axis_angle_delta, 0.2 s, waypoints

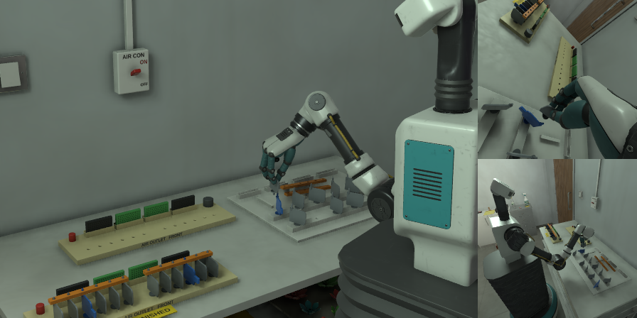R 559 -198 123, 14 -1 -99, 42 91 5, 0, tips 15 41 124, 23 55 126, 6 54 125, -10 40 58, -21 40 53. Base. Camera -466 1189 822, 60 -72 -35, -76 -65 2

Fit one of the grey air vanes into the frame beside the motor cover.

position: 4.3 3.3 0.2; rotation: -0.04 -0.08 1.00 7.0; thumb: 0.2 1.6 -0.6; index: -0.2 -0.8 -0.3; middle: 0.0 -0.8 -0.4; ring: -0.1 0.1 -0.1; little: 0.0 0.0 0.0
base: 0.0 0.0 0.0
